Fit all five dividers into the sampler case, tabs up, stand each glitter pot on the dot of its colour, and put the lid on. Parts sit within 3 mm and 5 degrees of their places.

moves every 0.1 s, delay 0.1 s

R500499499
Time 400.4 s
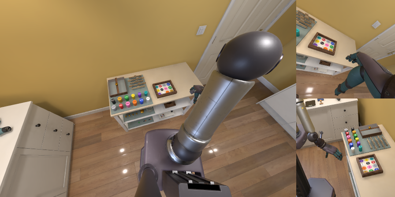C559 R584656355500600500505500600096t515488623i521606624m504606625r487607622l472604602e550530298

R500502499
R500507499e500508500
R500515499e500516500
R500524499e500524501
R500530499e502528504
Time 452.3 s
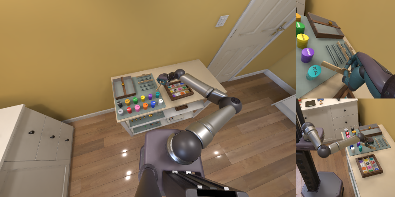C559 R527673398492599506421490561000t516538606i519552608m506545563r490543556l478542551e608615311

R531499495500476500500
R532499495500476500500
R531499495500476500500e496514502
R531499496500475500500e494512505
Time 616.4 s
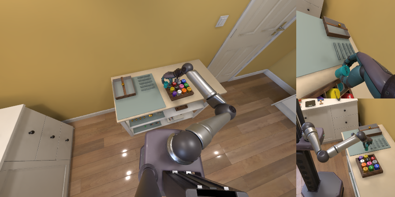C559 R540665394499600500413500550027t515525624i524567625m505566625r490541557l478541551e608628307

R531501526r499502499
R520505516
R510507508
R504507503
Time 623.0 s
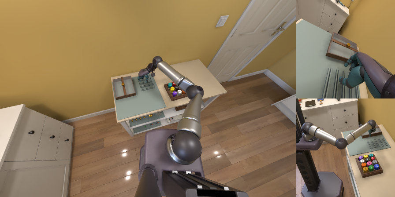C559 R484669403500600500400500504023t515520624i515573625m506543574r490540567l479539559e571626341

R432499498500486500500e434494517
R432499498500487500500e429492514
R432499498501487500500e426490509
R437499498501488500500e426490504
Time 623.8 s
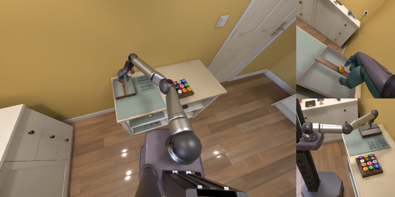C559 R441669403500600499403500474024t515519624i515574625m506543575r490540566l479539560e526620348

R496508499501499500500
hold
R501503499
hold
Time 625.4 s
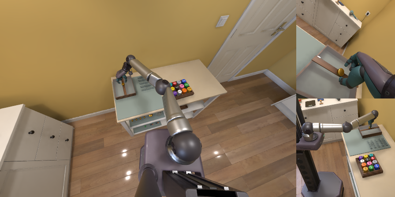C559 R438673403500600500404500472024t515519624i515574625m506543575r490540566l479539560e522621347

R502520496
R502518498
R501512499
R501508499
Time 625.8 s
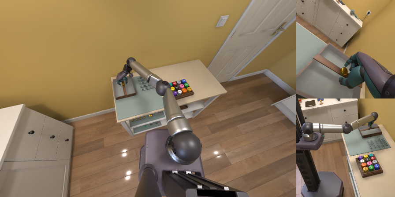C559 R439678402500600500404500472024t515519624i515574625m506543575r490540566l479539560e522624347

R501504499
R501502498
hold
hold
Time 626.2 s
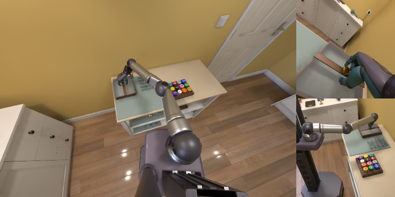C559 R439681402500600500404500472024t515519624i515574625m506543575r490540566l479539560e522625346

R501499499
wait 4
R500498499t500505500i500496500
hold
Rt500505500i500496500
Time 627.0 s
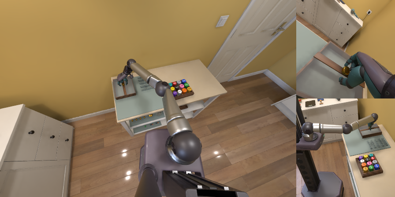C559 R439681402500600500404500472023t515520624i515573625m506543575r490540566l479539560e522625346

R501499499t500504500i500496500
Rt500504500i500496500
Rt500504500i500496500
Rt500504500i500496500
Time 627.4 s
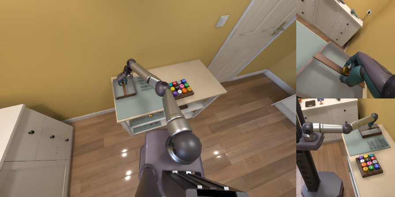C559 R438681402500600500404500472014t515526624i515568625m506543575r490540566l479539560e521625346

Rt500504500i500496500
Rt499499500i500496500
Rt500503499i500497499m500500499l500500499
Rt500508498i501493498m500500497r500501498l500500498
Rt501511497i501491497r500500497l501500497
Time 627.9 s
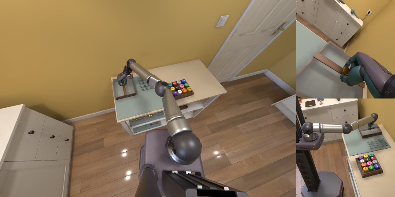C559 R438681402500600500404500472010t515528624i515564625m506543574r490540566l479539559e521625346

Rm500500497r500500497
Rt500510497i501491497m500500497r500500497l501501497
Rm500500497r500500497
Rt501510498m500500497r500500497l500500498
Ri502490498m500500497r500500497l500500498
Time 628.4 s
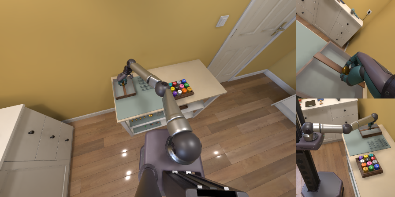C559 R438681402500600500404500472008t515530624i515563625m507544569r490540561l479540555e521625346

Rm500500497l500500498
Rm500500497r500501497l500501498
hold
Ri501490497m500501497l500501499
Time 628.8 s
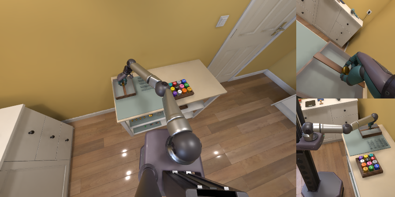C559 R438681402500600500404500472008t516530624i516563625m507544566r490540558l479540553e522625346

Rr499501499l500501499
hold
R501497499
Rt501511497r500502499
hold
R501498498
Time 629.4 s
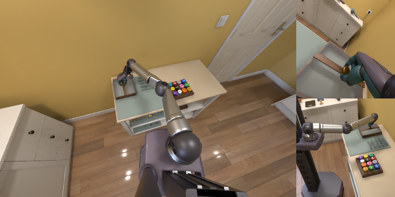C559 R438681402500600500404500472009t516530624i516563625m507545563r490543556l478541551e521625346

hold
R501494498
R501486499
R501472499e501491501
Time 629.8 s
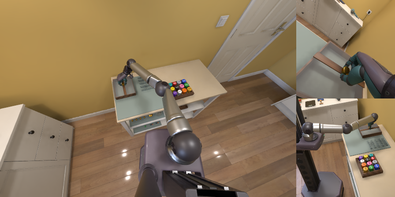C559 R438680402500600500404500472009t516530624i516563625m507545563r490543556l478541551e522625346

R502458499
R511450498500503500500
R527450498500508500500
R545461497500515500500e564494505
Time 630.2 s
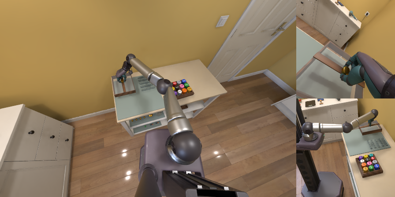C559 R440668402500600500404500474009t516530624i516563625m507545563r490543556l478541551e524620347

R560476497500520500500
R568490495499522501500
R571496495499523501500e582507486
R572498495499523501500e577507480
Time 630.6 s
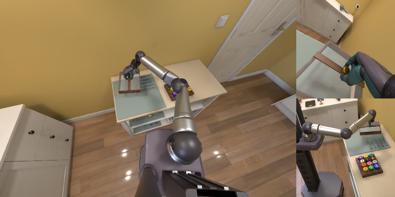C559 R459660401500600500400500496009t516530624i516563625m507545563r490543556l478541551e548619348

R572498496500523500500e572506475
R572499496500523500500e568503471
R572499496500523500500e563502468
R572498496500523501500e559501465
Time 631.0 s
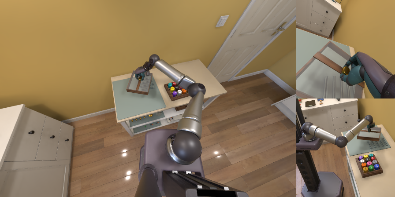C559 R483660400499600500403499523009t516530624i516563625m507545563r490543556l478541551e573621340

R572498496500523500500e554501463
R572499496500523500500
R572498496500524500500
R572498496500524500500e543497458
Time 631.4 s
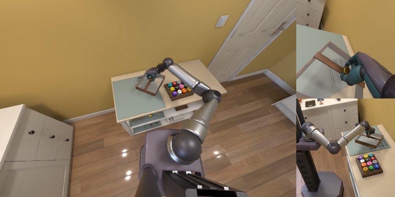C559 R507660399499600501412499548008t516531624i516563625m507545563r490543556l478541551e592622328

R572498496500523500500e538501457
R572499496500523500500e534501457
R572498496500523500500e530499458
R571499496500523500500e527496459
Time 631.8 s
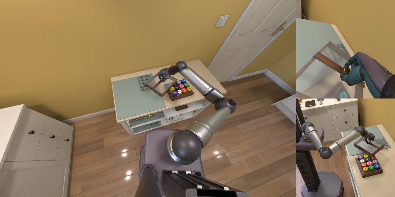C559 R531660398499600501429498570008t516531624i516563625m507545563r490543556l478541551e606621313

R571498496500523500500e524497459
R571499496500523500500e520497462
R571499496500524500500e517498464
R564505496500521500500e514500467
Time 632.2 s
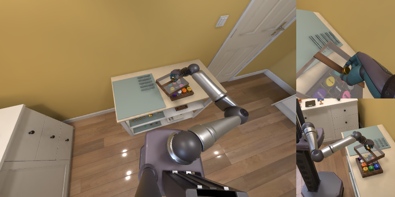C559 R555660397498600502450498587008t516531624i516563625m507545563r490543556l478541551e614621299

R552515497500518499500e509505475
R536522497500512499500e505510482
R519522498
R508517499
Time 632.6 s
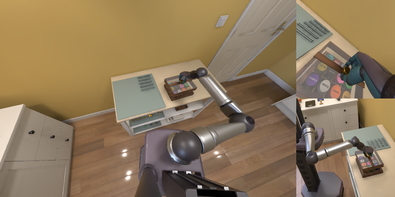C559 R572666397499600502468498595008t516531624i516563625m507545563r490543556l478541551e618622290

R502511499
R500506499
R499503499
hold
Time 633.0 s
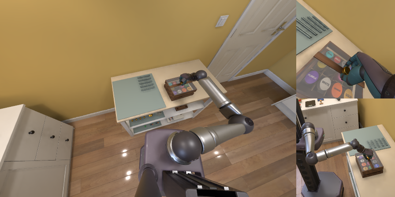C559 R573670397499600502469498595008t516531624i516563625m507545563r490543556l478541551e618624288

hold
hold
hold
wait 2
R498499499
